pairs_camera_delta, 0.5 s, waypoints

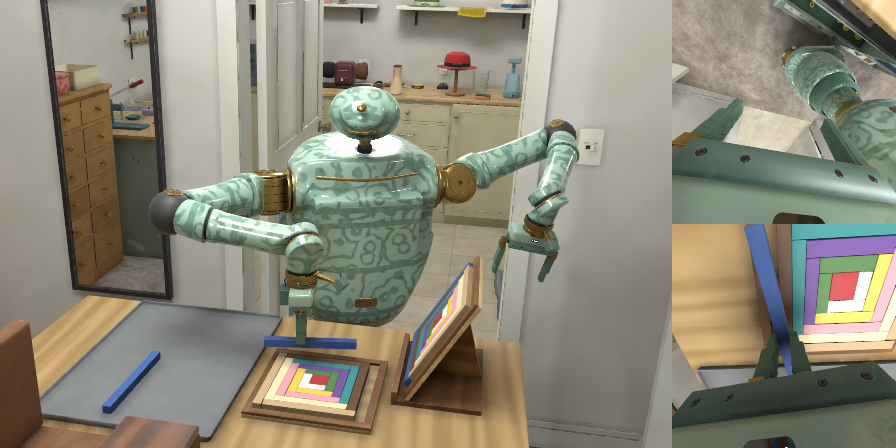R -74 238 1526, -3 94 33, -1 33 -94, 16. L 454 119 1783, -21 84 49, -98 -20 -7, 110. Base. Camera 806, 2 -94 -33

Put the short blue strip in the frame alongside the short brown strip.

R: position x=+33 y=+12 z=+14 rotation rx=-0.3 ry=+10.3 rz=+3.1 grip=-7 | L: position x=+0 y=+0 z=+0 | base forward=+0 left=+0 turn_left=+0.0
